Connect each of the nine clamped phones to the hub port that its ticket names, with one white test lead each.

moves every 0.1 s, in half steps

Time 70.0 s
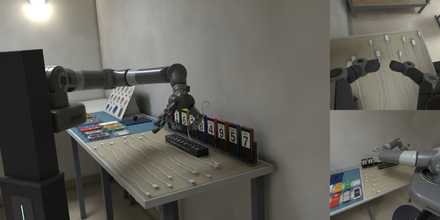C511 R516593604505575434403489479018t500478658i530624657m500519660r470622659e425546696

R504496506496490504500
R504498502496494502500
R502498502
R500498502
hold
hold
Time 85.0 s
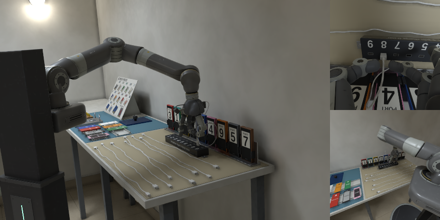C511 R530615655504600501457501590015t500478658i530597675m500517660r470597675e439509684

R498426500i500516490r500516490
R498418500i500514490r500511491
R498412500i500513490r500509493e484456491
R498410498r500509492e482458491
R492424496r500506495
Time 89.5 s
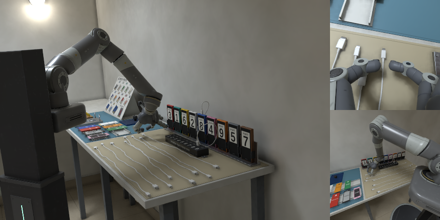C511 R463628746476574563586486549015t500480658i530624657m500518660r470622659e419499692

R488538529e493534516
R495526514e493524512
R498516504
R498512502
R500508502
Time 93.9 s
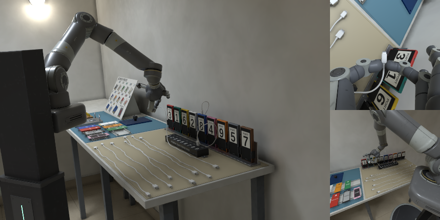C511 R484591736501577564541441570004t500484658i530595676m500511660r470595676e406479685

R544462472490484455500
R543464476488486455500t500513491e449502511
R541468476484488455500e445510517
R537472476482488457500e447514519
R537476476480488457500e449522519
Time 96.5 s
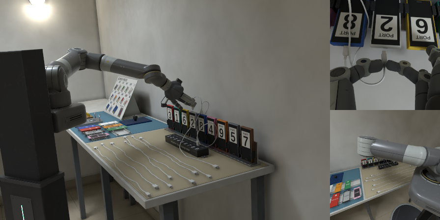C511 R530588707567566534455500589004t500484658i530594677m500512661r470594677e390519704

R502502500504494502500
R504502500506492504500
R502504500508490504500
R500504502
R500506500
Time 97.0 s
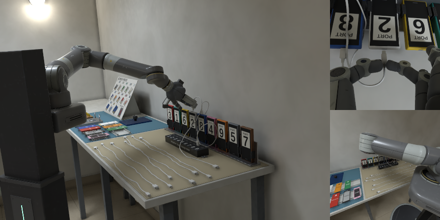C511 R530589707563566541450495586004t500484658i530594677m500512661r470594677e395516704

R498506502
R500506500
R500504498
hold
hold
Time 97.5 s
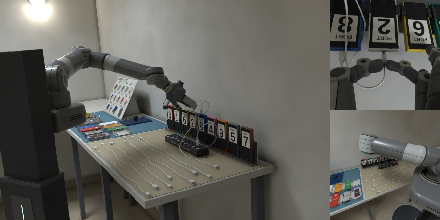C511 R530590707563566541450494586004t500484658i530594677m500512661r470594677e395517704

hold
R502500500499498510500
R502500500497498518500
R504500500491502524500t500505497e529474490
R502500502483504525500
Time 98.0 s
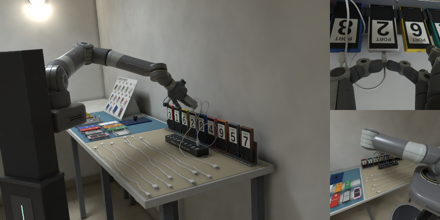C511 R530590707557572540450491586004t500484657i530594677m500512661r470594677e400512702

R502500502477506525500
R502500502477506525500i500500499r500501500
R504500502477506525500t500506496m500490494
R504502502477504525500t500507496m500488493
R502502502477504525500t500508495m500487492
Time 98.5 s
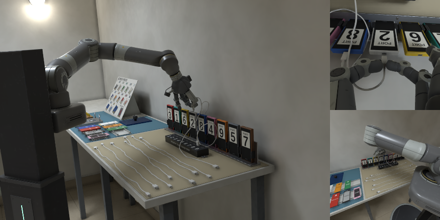C511 R530590708537591519456499590004t500484657i530594676m500512661r470595677e408509699

R502504500477504525500t500509494m500485491
R502504500479502523500t500510494m500484490r500500499
R502504502481500525500
R500506502485500527500m500484491
R502506500489500525500
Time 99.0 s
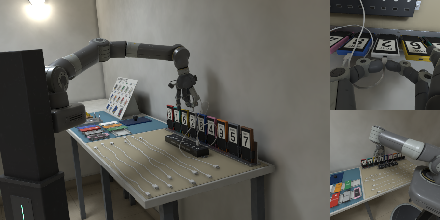C511 R530590708515599500457506590004t500484658i530594676m500512661r470595676e423510694

R502506500493500516500
hold
hold
hold
hold
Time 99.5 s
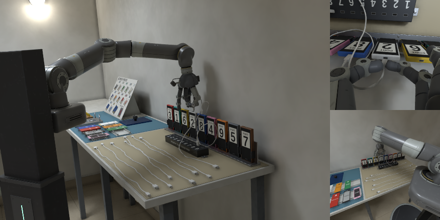C511 R530590707509600497457507590004t500484658i530594676m500512661r470595676e428510691

R498500500t500511493m500483490
R498496500t500512492m500482489
R500492502t500511493m500484490r500499501
R500490502t500507495i500499501m500489494r500498501
R498496500504500502500t500506497m500492496
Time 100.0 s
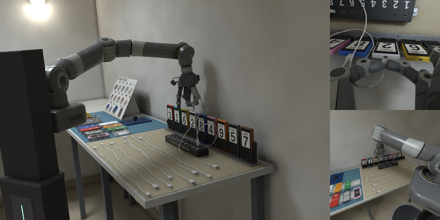C511 R530589707508600497457506590004t500484658i530594676m500512661r470594676e428509691

R498502500508500502500r500499500
R500504500506500502500
R500506500i500501500m500491495r500501500
R498506500
R498504500
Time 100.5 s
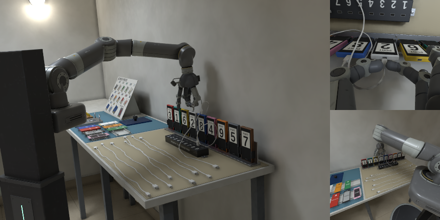C511 R530590707507600501457502590004t500484658i530595677m500512661r470594676e429509691

R498504500
hold
R500504500t500506496m500490494
Rt500507495m500488493
Rt500508495m500486492
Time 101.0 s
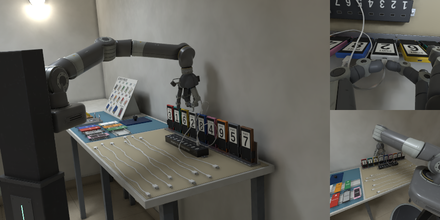C511 R530590707507600501456502590004t500484658i530595677m500512661r470594677e428509691

Rt500510494m500485491
Rt500511493m500482489
R500504500496500498500
R500506500492500496500m500483489
R500506500492500498500m500483490
hold
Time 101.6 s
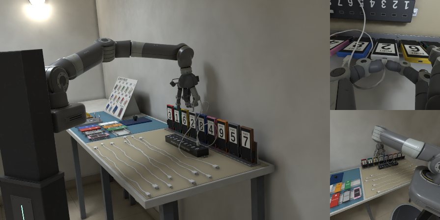C511 R530590708509600497456507590004t500484658i530595677m500512661r470594677e427510692

R502506498
hold
Rt500512493i500500499m500481488r500501499
R502506496504502502500t500515490m500476483
R502506496508502504500t500516490m500475483
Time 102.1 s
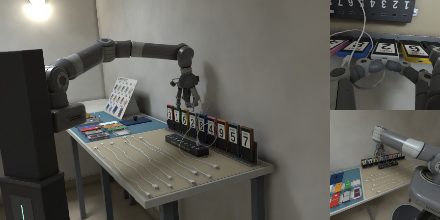C511 R530590708508600498457506590004t500484658i530594676m500512661r470595676e428510691

R502510496506500504500m500474482
R500514498
R500520500r500499501
R502524502i500500501
R502522500
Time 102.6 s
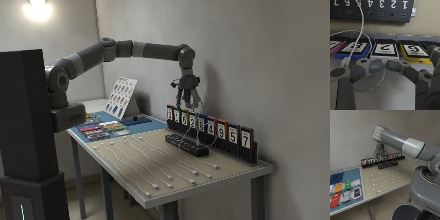C511 R530592707507600500457503590004t500484658i530595676m500512661r470595676e429510691

R500520500
R500522500
R502526502
R504526502
R506526504
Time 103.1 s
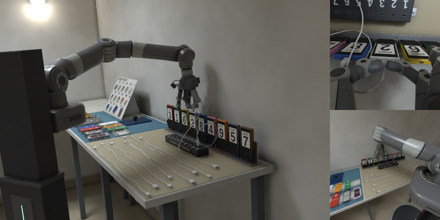C511 R530592707507600501457503590005t500484657i530595677m500512660r470594677e429510691

R504520502
R502514502
R500504500
R500498500
R500498500500500500500
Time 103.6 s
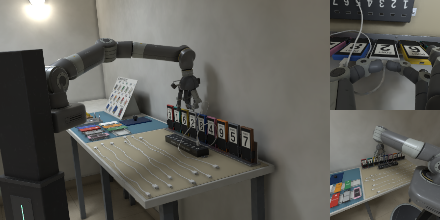C511 R530593708507600501457502590004t500484658i530595677m500512661r470594677e429510691

Rt500515491i500499500m500475483
Rt500512493i500498501m500480487r500497501
Rt500509495i500497501m500485491r500496501
Rt500506497m500489494r500498501
R500496500t500502499i500500499m500496498r500501500
R500494500t500499500i500502499m500501500r500503499
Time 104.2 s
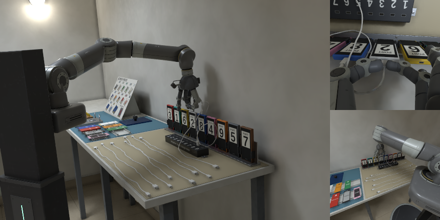C511 R530593708507600501457502590004t500484658i530592678m500512661r470592677e429510691

R502490500t500498500m500502500e500502500
R502484500t500496500m500504500
R498478500t500495500i500502499m500506500r500503499
R498466500t500495500i500515492m500507500r500516492
R498452500t500497500i500520489m500505499r500520489
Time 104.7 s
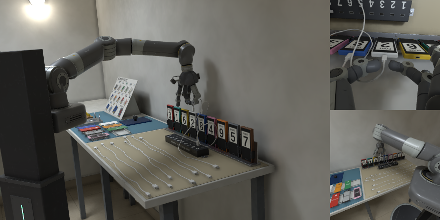C511 R530586708507600501457502590016t500479658i530602673m500518661r470603673e428508690

R498442498i500520488
R494444496i500517488r500513490
R490450495i500512491r500512491
R488464495r500510492
R486478495i500503497
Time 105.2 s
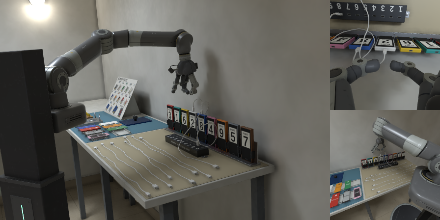C511 R528573707507600501457502590019t500478658i530624658m500520660r470623658e426500688

R490490495i500501499
Ri500501499r500501499
Ri500504496
Ri500504497
R498500496
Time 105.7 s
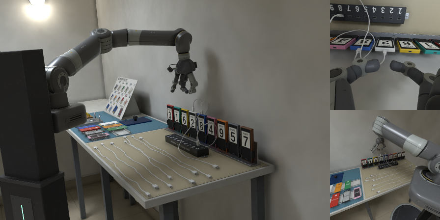C511 R527572706507600501457502590019t500478658i530624658m500520660r470625657e425499689

R489494475i500502498
R483488449
R489492411e482482501
R500502380e498488496
R513514367500496502500e519492487
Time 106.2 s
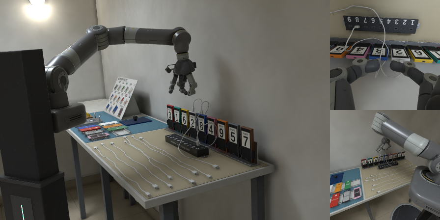C511 R525571688507600501457502590019t500478658i530625657m500520660r470625657e421495689

R519520371498490506500e539500480
R520522391493476510500
R517524411491462514500
R516524427491456516500
R516522433489454515500
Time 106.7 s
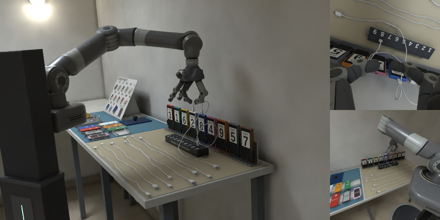C511 R529577659497600497434500575019t500478658i530625657m500520660r470625657e435496682

R515524437489454513500
R515526441487454509500
R515528443486456507500
R513528443484456507500
R513530443482456507500e511550511
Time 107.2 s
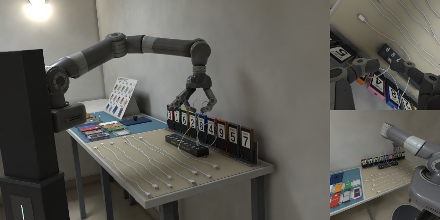C511 R533585640491598480407499536019t500478658i530625657m500520660r470625657e444505679

R513532447480456505500e503556518
R513536453480456503500e493558524
R511536452478456503500
R511538452474458501500
R510542458472460501500
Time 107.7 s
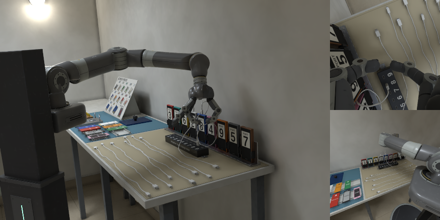C511 R537595626500591458400498495019t500478658i530625657m500520660r470625657e443521684

R508544462472460503500
R508548464472460503500
R508552466470462500500
R506560468470464500500
R505572472476472501500
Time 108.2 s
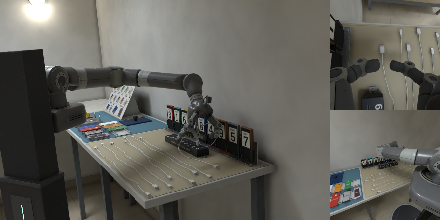C511 R539610616516577438408488462019t500478658i530625657m500520660r470625657e436543690

R505580476484482501500
R503568484492490500500
R500546494
R498524500
hold
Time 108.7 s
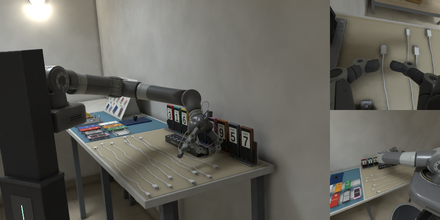C511 R540623613520574435411486457019t500478658i530625657m500520660r470625657e434555689

hold
hold
R502506494
R507514484
R512530469
R514542461e521532477
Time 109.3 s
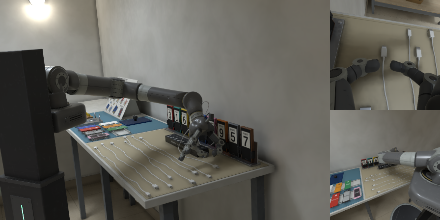C511 R541626609520574435411486457019t500478658i530625657m500520660r470625657e436557687

R510538470500498500500
R505526486
R502514496
R500510498
R500508498
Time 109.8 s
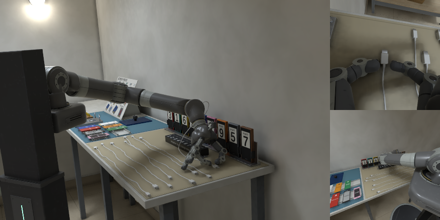C511 R542633605520574435411486456019t500478658i530625657m500520660r470625657e438562684

R500506500
hold
hold
Rt500504501m500495500
hold
Rm500495500
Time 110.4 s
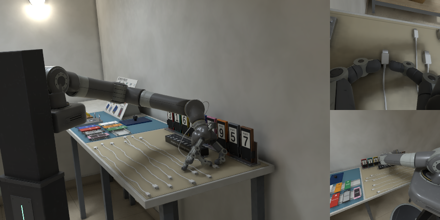C511 R543633605521574436411487456013t500480658i530625657m500517660r470625657e438562684

Rt500504500m500495500
Rm500495500
Rt500499500m500499500
Rt500503497i500497503m500492495r500497503
Rt500507495i500493506m500486491r500493506
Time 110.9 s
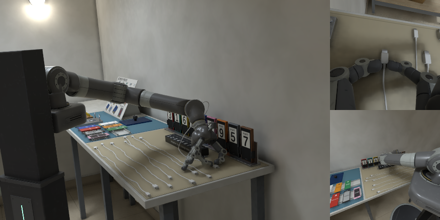C511 R543634605521574436411486456009t500482657i530625657m500514661r470624657e438562684

Rt500511494i500493506m500481488r500493506
Ri500492506r500492506
R498502498t500512494i500492506m500480488r500492506
R500498498i500492506r500492506
R500490500i500492505r500492506
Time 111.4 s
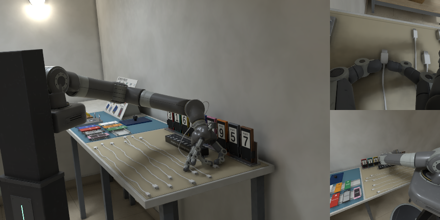C511 R542633604520574435411486456008t500482658i530613666m500513660r470616664e439562684

R500478500i500492505r500492505
R500468500t500513492i500492505r500492505
R500462500t500510494i500492505m500486492r500492505
R500468500t500507496i500492505m500492495r500492505
Ri500495503r500492505
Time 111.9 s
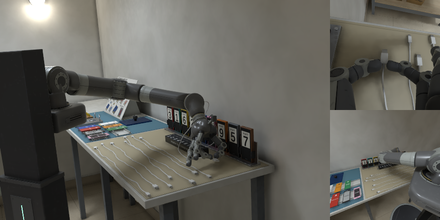C511 R542626604520574436411486456008t500481658i530601674m500513660r470604672e438557686

Ri500498501r500495503
R500500500
hold
R500488500m500490495r500500499
R500470500t500507496
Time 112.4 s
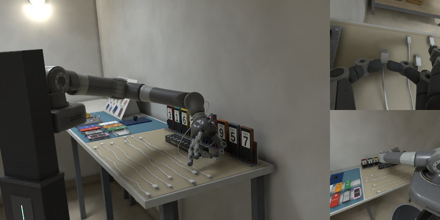C511 R543624604520574436411486456008t500482658i530599675m500513660r470599675e438557686

R500446502i500499500r500499500
R500422504500502500500r500496501
R502398508506504498500
R503378512512510495500i500498501e510416505
R505370518521518491500e514404497
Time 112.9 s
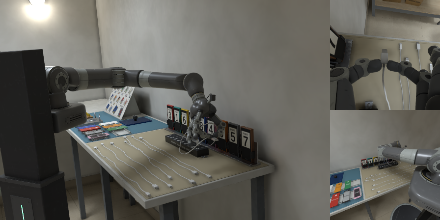C511 R543601607520576438409490459008t500482658i530597675m500513660r470594676e439542688

R507374526529524490500t500509495i500497501m500487493
R508382536533528488500t500510494m500485492
R507390548537530486500t500512493m500483490
R507402564537530486500t500513492m500481488
R504414578537530486500t500514491m500479487
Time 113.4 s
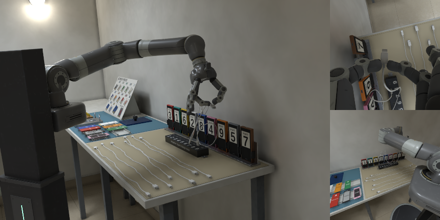C511 R545569619517590459402512484008t500482658i530594676m500513660r470594676e441511684

R499430590537530486500t500515491m500478486
R491444600539528486500e466438494
R484452605539528484500e456446502
R476456605537530486500
R471454603537530486500
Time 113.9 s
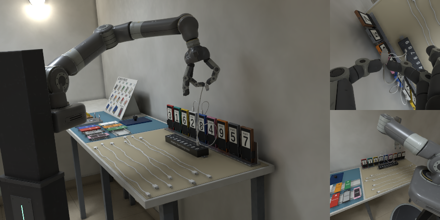C511 R542553646524596487405526518008t500482658i530594676m500513660r470594676e431493683

R467450596537528486500
R463440590537528486500
R463432584537528486500
R462424578539528486500
R460420574537528486500e418464500
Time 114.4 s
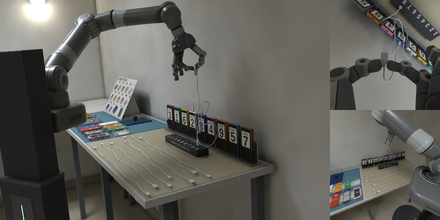C511 R533536672538592512420527553008t500482658i530594676m500513660r470594676e410479684

R458422572537528486500e414474503
R454428576537528486500
R448460575537528484500
R444510575537528484500
R446562565535528486500e400550533
